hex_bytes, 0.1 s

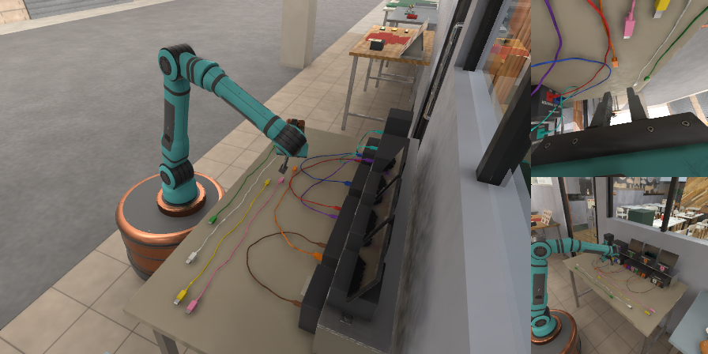R 118 658 1036, 15 68 72, -98 0 19, 27. Camera 783, 1 60 80, 100 -1 0

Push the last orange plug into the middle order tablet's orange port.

81B7FD8FA8217FF835C1E
